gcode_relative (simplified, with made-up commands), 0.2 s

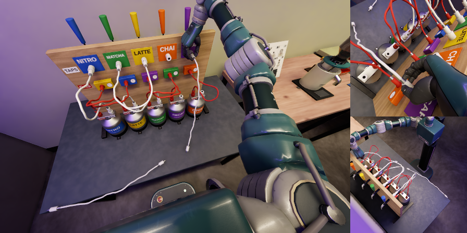R 668 -281 392, 10 -33 -94, -13 93 -34, 9, tips 17 38 122, 25 62 125, 7 62 126, -11 42 56, -22 42 51. Base. Head -16 56. Camera 123 -24 719, 53 -15 -83, -28 -96 0

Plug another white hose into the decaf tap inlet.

G91 G1 X-1.1 Y0.7 Z-0.2 A0.0 B0.0 C0.0 S0.0
M100 (index) 0.9 1.6 0.5
M100 (base) 0.4 -0.1 0.0
